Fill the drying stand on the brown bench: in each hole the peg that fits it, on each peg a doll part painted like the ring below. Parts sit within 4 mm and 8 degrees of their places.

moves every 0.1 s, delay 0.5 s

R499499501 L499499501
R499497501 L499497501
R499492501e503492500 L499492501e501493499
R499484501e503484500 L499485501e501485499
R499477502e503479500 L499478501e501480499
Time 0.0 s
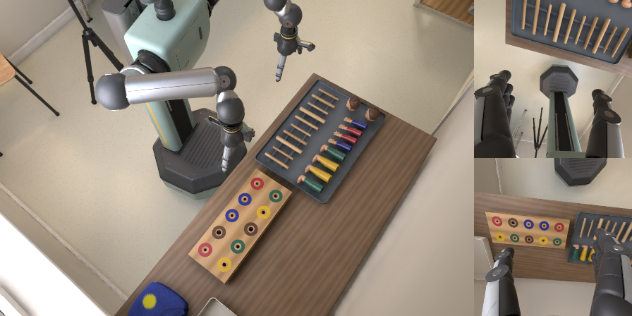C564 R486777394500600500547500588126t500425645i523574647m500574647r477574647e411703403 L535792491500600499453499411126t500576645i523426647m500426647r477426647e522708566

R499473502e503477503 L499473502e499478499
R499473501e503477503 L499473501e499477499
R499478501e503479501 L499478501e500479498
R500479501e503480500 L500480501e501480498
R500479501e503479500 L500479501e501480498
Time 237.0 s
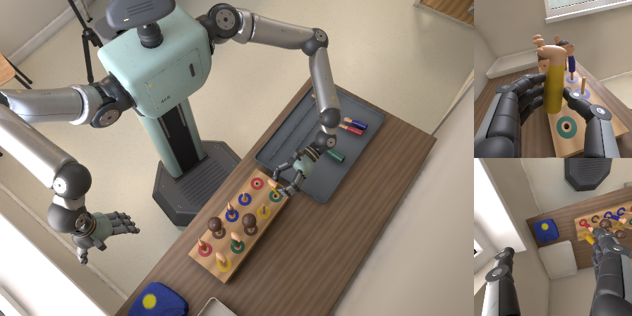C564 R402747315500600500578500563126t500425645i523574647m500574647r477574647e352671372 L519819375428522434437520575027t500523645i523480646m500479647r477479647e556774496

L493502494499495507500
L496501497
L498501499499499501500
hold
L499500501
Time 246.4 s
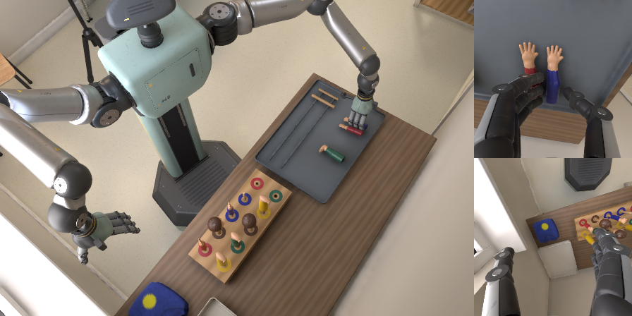C564 R403747315500600500578500563126t500425645i523574647m500574647r477574647e352671372 L612855460508598484559508580032t500526645i523477646m500476647r477476647e560744516

Lr500505500
Lt500495500m500505500r500505500
Lt500495500i500504500m500505500r500505500
Lt500495500i500504500m500505500r500505500
Lt500501500i500504500m500501500r500506500
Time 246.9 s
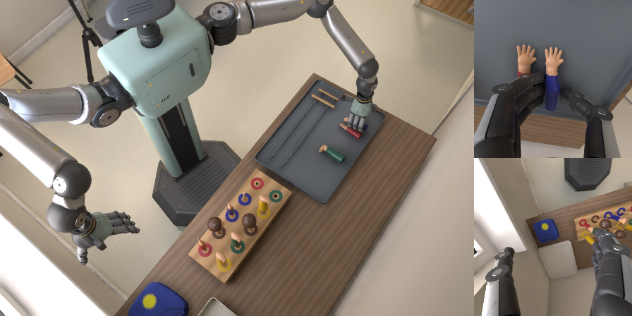C564 R402747315500600500578500563126t500425645i523574647m500574647r477574647e353671372 L612856460508598484559508580030t500525645i523477646m500477647r477478647e560745515

Lt500497499i500501500m500502499r500502499
Lt500491497i500502499m500504498r500503498
Lt500485495i500504498m500506498r500505497
Lt500484495i500505498m500506498r500506498
L498498501t500486495i500506498m500507498r500507498
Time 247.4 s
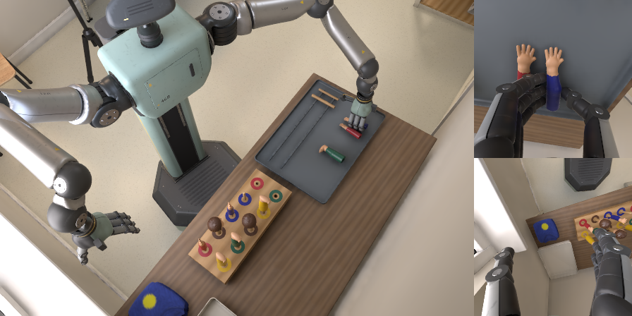C564 R402747315500600500578500563126t500425645i523574647m500574647r477574647e353671372 L612856460508598484559508580022t500522645i523482647m500482647r477483647e560745515

L498494501
L499488501
L499484500
L499487500
hold
hold
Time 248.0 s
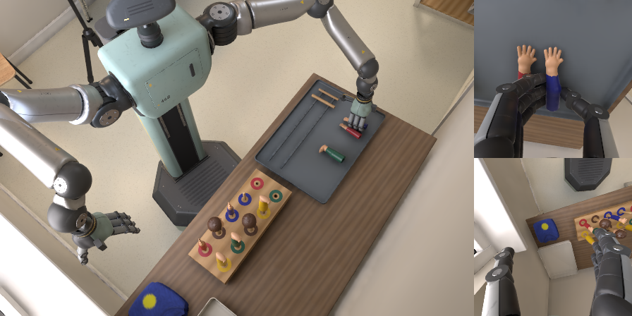C564 R403747315500600500578500563126t500425645i523574647m500574647r477574647e353671372 L612856460508598484559508580019t500520645i523482646m500483647r477483647e560745516

hold
hold
L492492495500497504500
L483485488499494509500
L474481481498493513500
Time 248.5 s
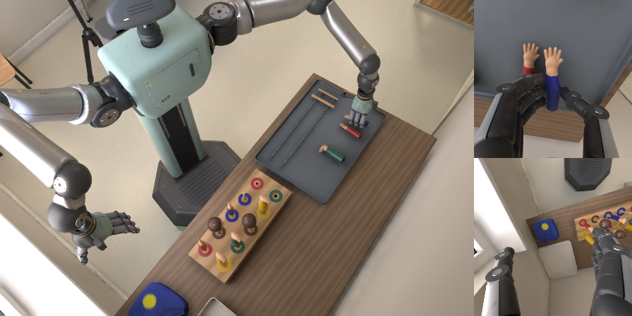C564 R403747315500600500578500563126t500425645i523574647m500574647r477574647e352671372 L612851460508598484559508580019t500520645i523482646m500483647r477483647e560743518

L468481478498492515500
L465482476498491516500e503496489
L464483475497490517500e505495489
L463485476498490517500
L463487476498491516500
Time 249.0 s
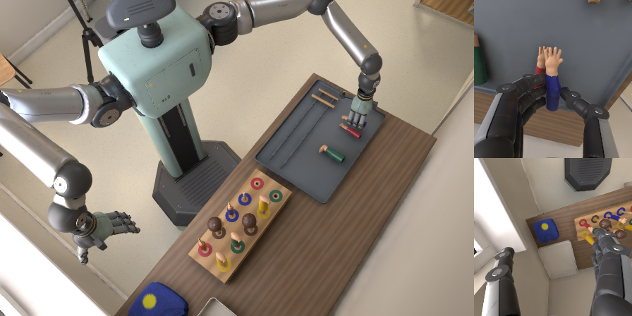C564 R403747315500600500578500563126t500425645i523574647m500574647r477574647e352671372 L604846455495598483550517585019t500520645i523482646m500483647r477483647e560742516

L462487475497491516500
L462488476497491516500
L463489477498491516500
L462490476498491517500
L462490476497491516500
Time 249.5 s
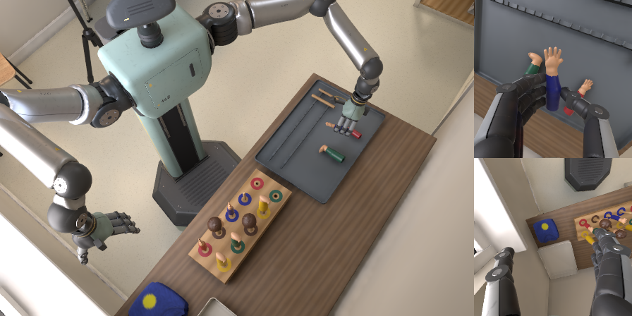C564 R403747315500600500578500563126t500425645i523574647m500574647r477574647e352671372 L585838443472593477529531591019t500520645i523482646m500483647r477483647e561741512

L462490476497491516500
L461490476497490516500
L462491476497490516500e498507504
L462491477497491516500e497507504
L461491476497491516500e498510503
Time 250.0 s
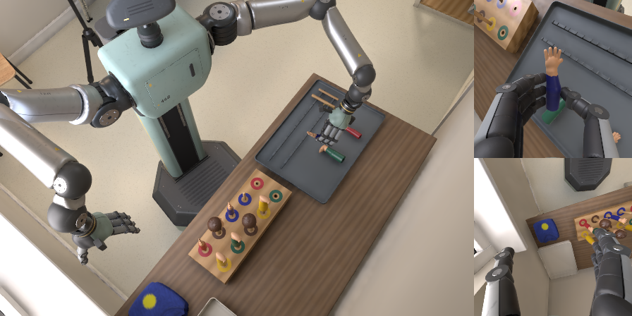C564 R403747315500600500578500563126t500425645i523574647m500574647r477574647e352671372 L562832428449579466499539592019t500520645i523482646m500483647r477483647e561744512

L461492476497490517500
L461492476497490516500
L461492476497490516500
L461493475497490516500
L461494475497490516500
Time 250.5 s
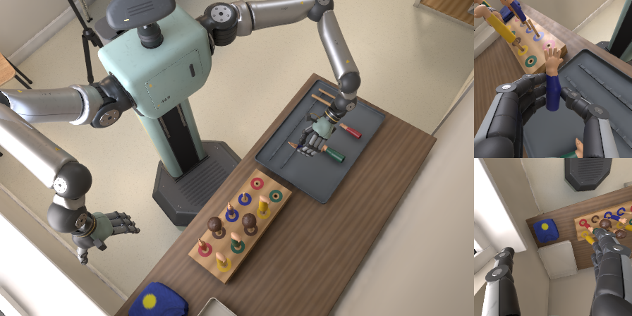C564 R402747315500600500578500563126t500425645i523574647m500574647r477574647e353671373 L543827417436562455474538589019t500520645i523482646m500483647r477483647e560748514

L461494474496490516500
L461495473496490516500e497521493
L462496473497490516500e497523489
L463497473497490516500e495527487
L464499472497490515500
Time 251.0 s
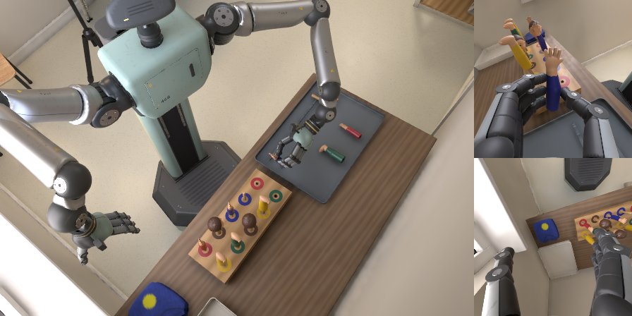C564 R402747315500600500578500563126t500425645i523574647m500574647r477574647e353671372 L519823402429537440446528580019t500520645i523482646m500483647r477483647e559757515

L468501473498490514500
L475502477498491513500
L482503483498493510500
L489503489499495506500
L494502494499497503500
